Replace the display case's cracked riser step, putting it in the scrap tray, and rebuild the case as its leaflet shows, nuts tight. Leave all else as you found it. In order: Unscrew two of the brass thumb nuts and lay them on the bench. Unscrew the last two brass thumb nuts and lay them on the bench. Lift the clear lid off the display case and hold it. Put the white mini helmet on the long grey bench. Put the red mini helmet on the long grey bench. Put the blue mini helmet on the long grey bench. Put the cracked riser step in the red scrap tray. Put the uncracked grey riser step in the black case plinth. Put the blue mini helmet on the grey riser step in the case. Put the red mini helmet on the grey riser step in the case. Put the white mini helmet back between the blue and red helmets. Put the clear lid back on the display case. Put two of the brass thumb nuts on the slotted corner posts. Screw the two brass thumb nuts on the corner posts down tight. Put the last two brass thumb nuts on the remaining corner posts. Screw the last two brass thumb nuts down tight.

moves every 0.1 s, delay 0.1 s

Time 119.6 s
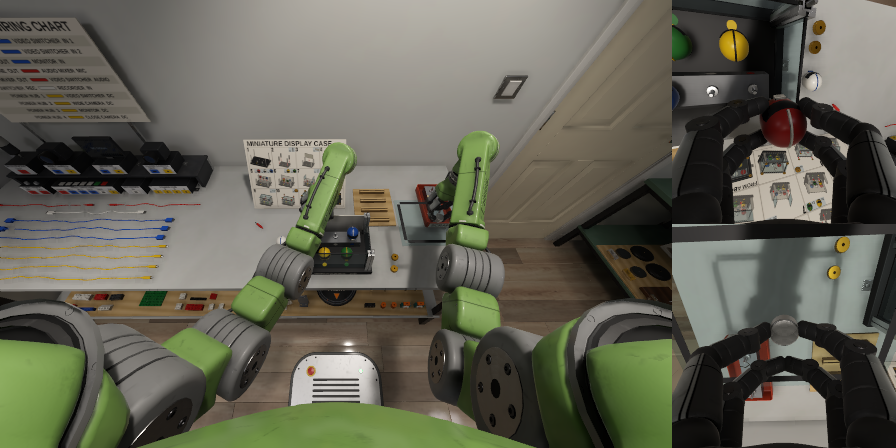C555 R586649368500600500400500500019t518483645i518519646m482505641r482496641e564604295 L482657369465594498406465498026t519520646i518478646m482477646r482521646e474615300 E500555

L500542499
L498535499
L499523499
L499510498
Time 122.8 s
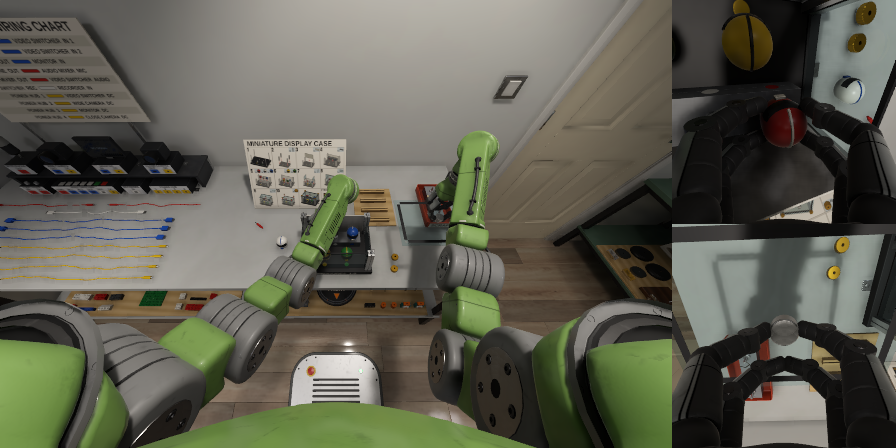C555 R586649368500600500400500500019t518483645i518519646m482505641r482496641e564604295 L483681369465594500406465500030t519522646i518476646m482475646r482524646e473624298 E500555

L499467499t500507500i500494500m500495500r500505500
L499453498r500505500
L498446498i500497500
L494449499500500499500
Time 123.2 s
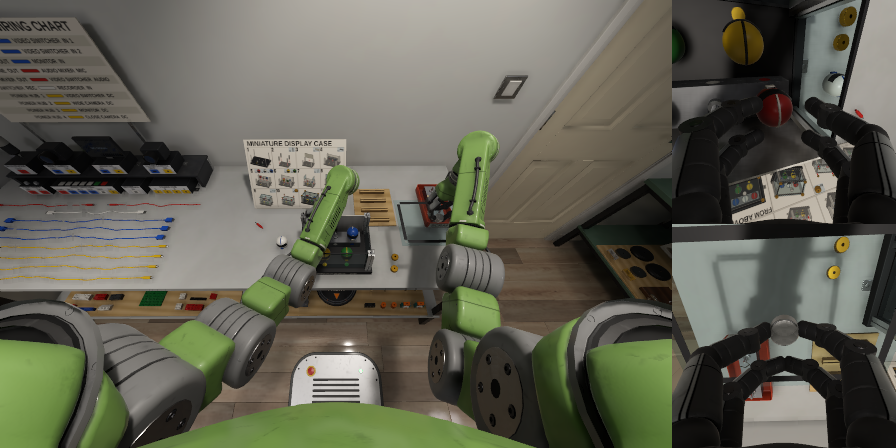C555 R586649368500600500400500500019t518483645i518519646m482505641r482496641e564604295 L483667369465594501406465500042t519529646i518471646m482471646r482528646e473620298 E500555

L483464499500499496500
L470480499499499493500
L455492499499498489500
Rt501535480i499450463 L444497499500498486500
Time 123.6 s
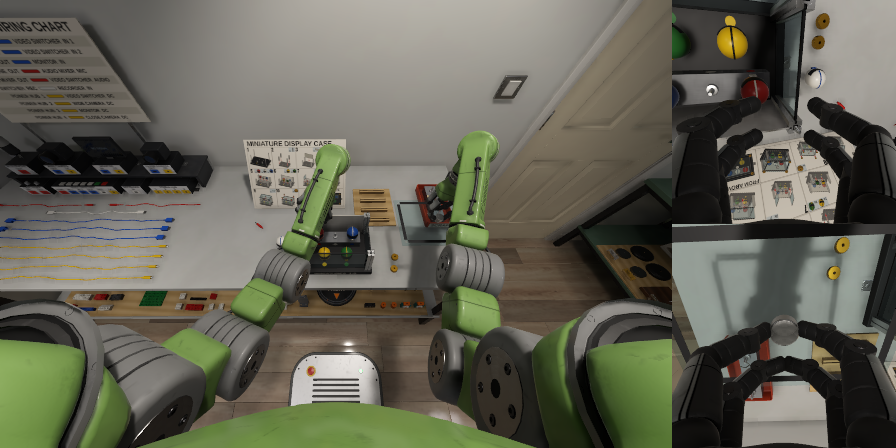C555 R586649368499600500400499500019t518483645i518519646m482505641r482496641e563604295 L475654369472596500404472499043t519530646i518470646m482470646r482529646e466617298 E500555

Ri499450463 L438504498500498485500
Ri499450463 L440512498500498485500
L452529499500498488500
L465545499500499492500
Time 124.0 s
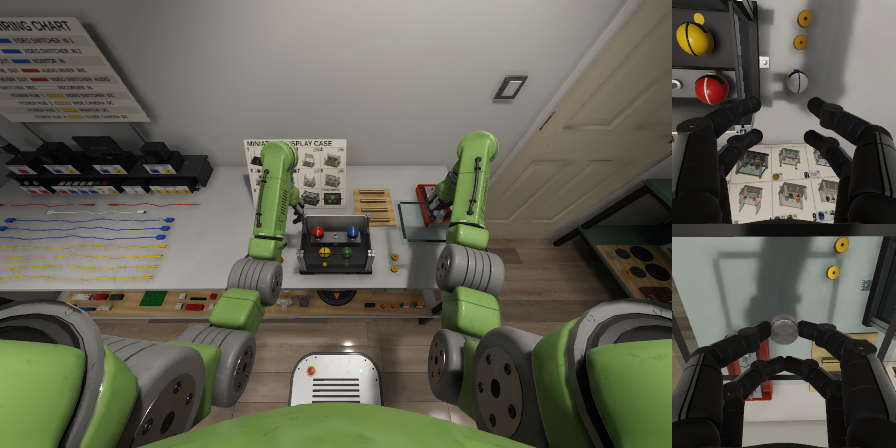C555 R586649368500600500400500500019t519483645i518519646m482505641r482496641e564604295 L452658369494600500400494496043t519530646i518470646m482470646r482529646e451623296 E500555

L480555499500499495500
L492554499
L499542498
L500527498
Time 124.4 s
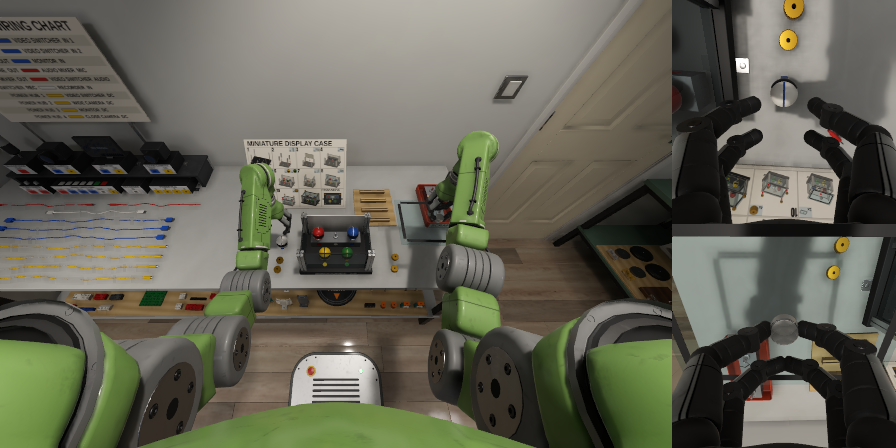C555 R586649368500600500400500500019t519483645i518519646m482505641r482496641e564604295 L444680369500600499400500495043t519530646i518470646m482470646r482529646e448631293 E500555

L500511499
L500503498
hold
hold
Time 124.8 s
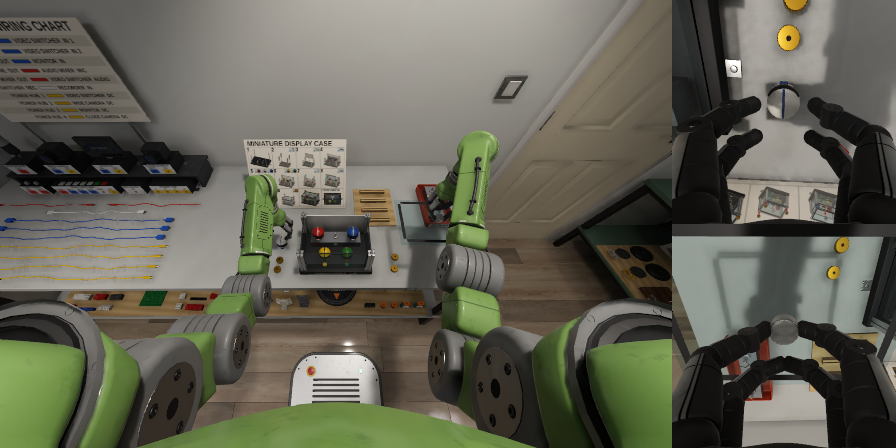C555 R586649368500600500400500500019t519483645i518519646m482505641r482496641e564604295 L444684369500600500400500495043t519530646i518470646m482470646r482529646e448632292 E500555

hold
hold
L501499499
hold
hold
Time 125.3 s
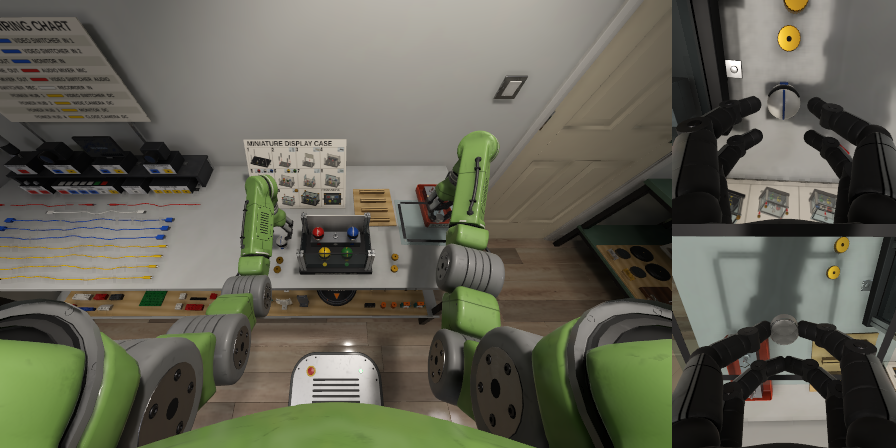C555 R586649368500600500400500500019t519483645i518519646m482505641r482496641e564604295 L445684369500600500400500495043t519530646i518470646m482470646r482529646e448632292 E500555

hold
L499509499
L499519499
L499526499
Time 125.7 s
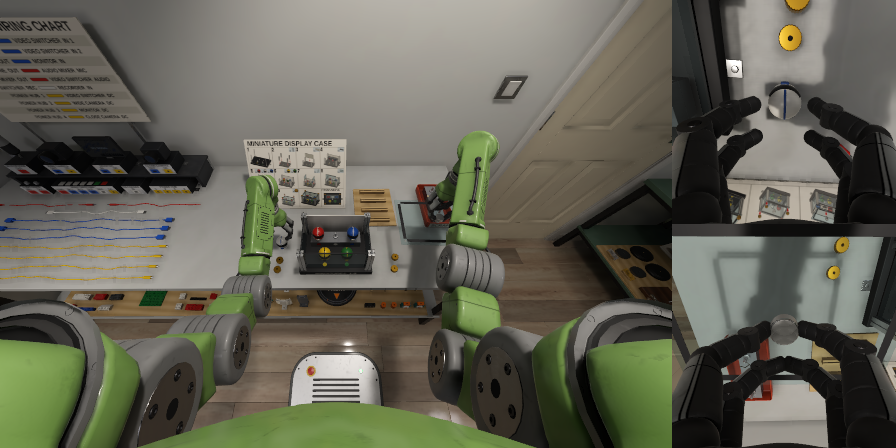C555 R586649368500600500400500500019t519483645i518519646m482505641r482496641e564604295 L445687369500600500400500495043t519530646i518470646m482470646r482529646e448633292 E500555

L499526499
L500521498
L500513498
L500506499
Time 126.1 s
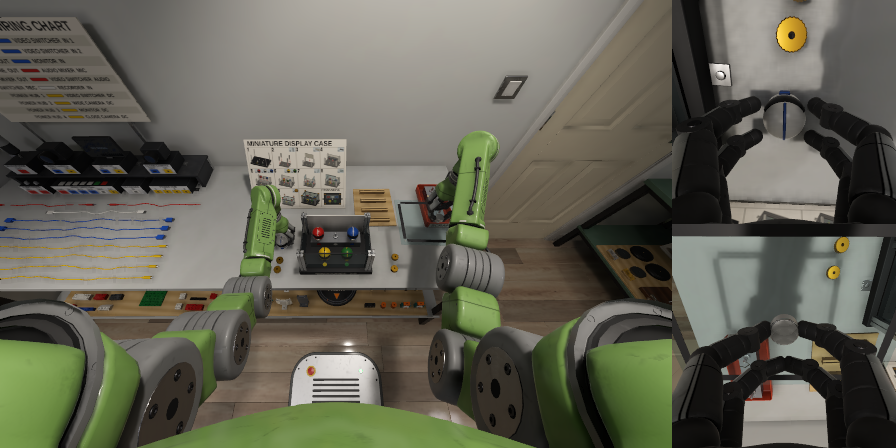C555 R586649368500600500400500500019t519483645i518519646m482505641r482496641e564604295 L445697369500600499400500495043t519530646i518470646m482470646r482529646e448633292 E500555

hold
hold
hold
L499500498t499495500i500505500m500505500r500495500
Lt499489500i500510500m500510500r500490500
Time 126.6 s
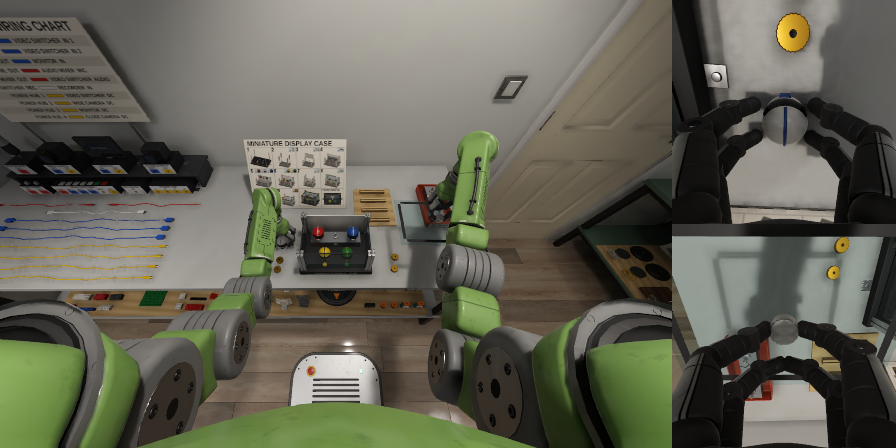C555 R586649368500600500400500500019t519483645i518519646m482505641r482496641e564604295 L445698369500600500400500495043t519529646i518470646m482470646r482529646e448633292 E500555

Lt500488500i500511500m500511500r500489500
Lt500490500i500511500m500511500r500489500
Lt500499500i500501500m500501500r500499500
Lt500495497i500509497m500508497r500492497
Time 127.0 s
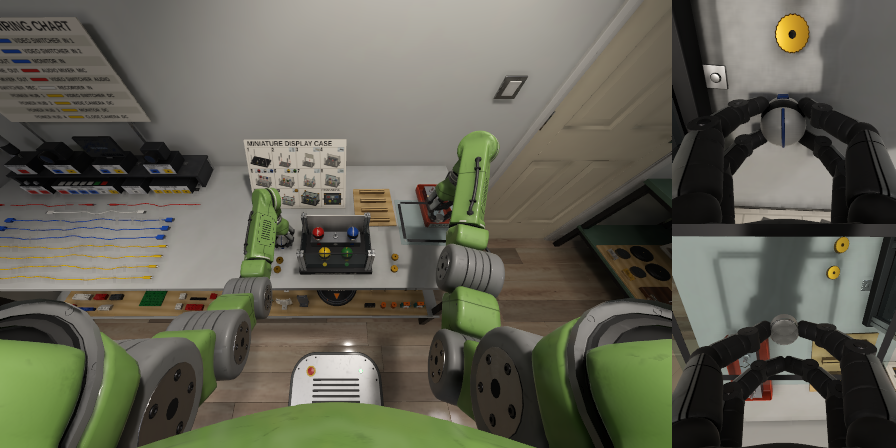C555 R586649368500600500400500500019t519483645i518519646m482505641r482496641e564604295 L445698369500600500400500495026t518520648i518478647m482478647r482521647e448634292 E500555

Lt500489495i500516494m500516494r500485494
Lt500486494i500520492m500520492r500480492
hold
L499498499
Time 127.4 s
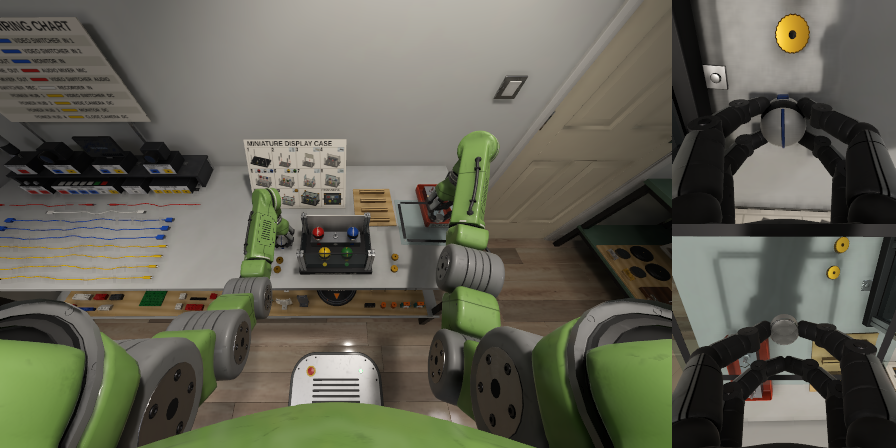C555 R586649368500600500400500500019t519483645i518519646m482505641r482496641e564604295 L445698369500600500400500495024t519519646i518479646m482479646r482521646e448634291 E500555

Rt499535480i501450463 L499493499m500518493
Ri501450463 L500486499
Ri501450463 L500471498
Ri501450463 L500457499
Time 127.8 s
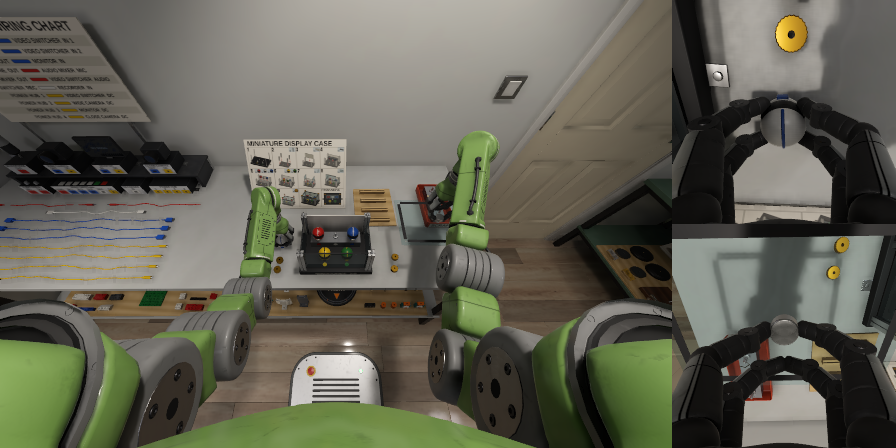C555 R586649368500600500400500500019t518483645i518519646m482505641r482496641e564604295 L445695369500600500400500495024t519519646i518479646m482479646r482521646e448633291 E500555

Ri501450463 L500444499
Ri501450463 L503438499
Ri501450463 L511437499
Ri501450463 L520440500499501499500
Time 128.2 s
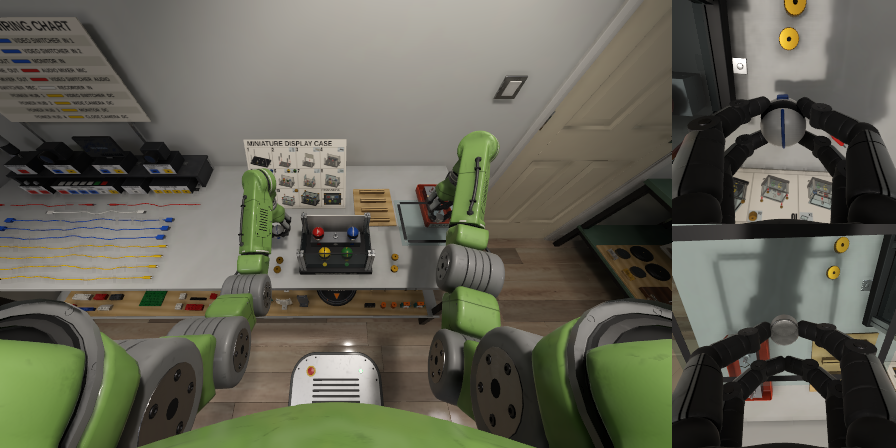C555 R586649368500600500400500500019t518483645i518519646m482505641r482496641e564604295 L446672369500600501400500495024t519519646i518479646m482479646r482521646e449629294 E500555

Ri501450463 L533451500
Ri501450463 L546463499499501500500
Ri501450463 L557479498499502500500
Ri501450463 L564490498
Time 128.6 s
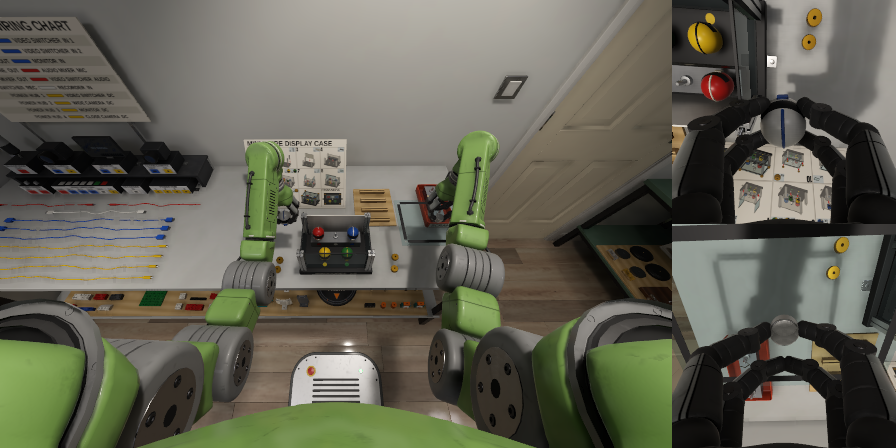C555 R586649368500600500400500500019t518483645i518519646m482505641r482496641e564604295 L461654369500600500400500497024t519519646i518479646m482479646r482521646e456619297 E500555

Ri501450463 L566497499500501500500
Ri501450463 L563498499500501500500
Ri501450463 L554499499500502499500
Ri501450463 L544502498
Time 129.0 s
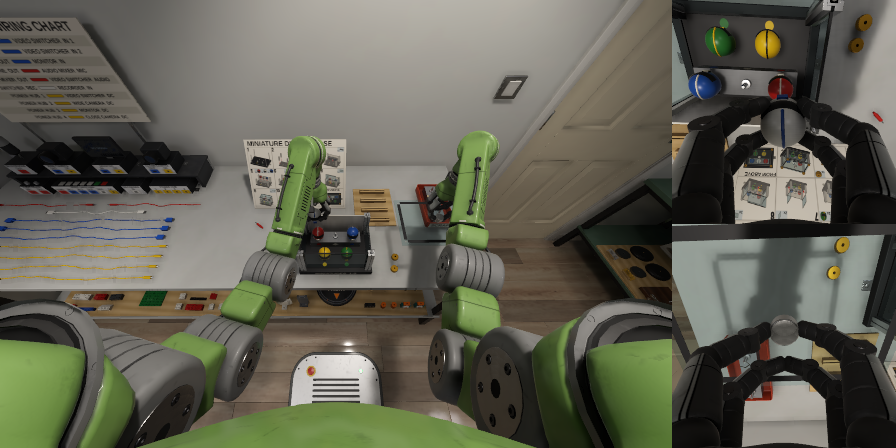C555 R586649368500600500400500500019t518483645i518519646m482505641r482496641e564604295 L487653369499600500400499499024t519519646i518479646m482479646r482521646e468617300 E500555

Ri501450463 L530513498
Ri501450463 L517525498
Ri501450463 L507536498
Ri501450463 L501541498
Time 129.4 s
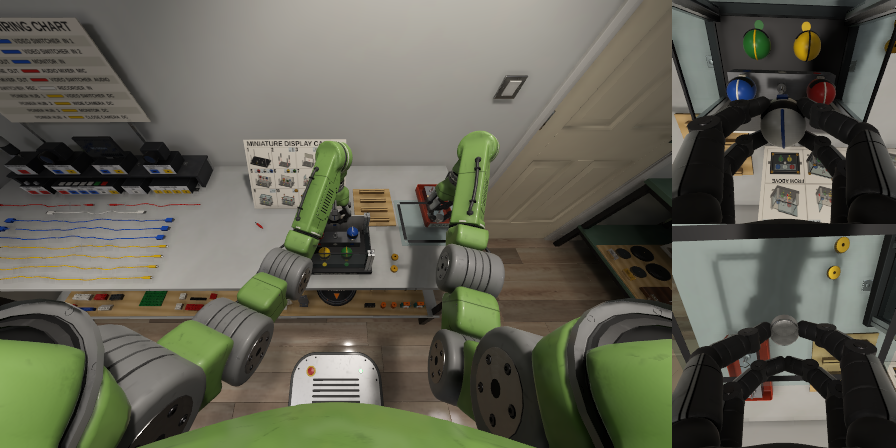C555 R586649368500600500400500500019t518483645i518519646m482505641r482496641e564604295 L499660369500600499400500500023t519519646i518479646m482479646r482521646e472621300 E500555

Ri501450463 L498536499
Ri501450463 L497524499
Ri501450463 L497511499
Ri501450463 L498503498
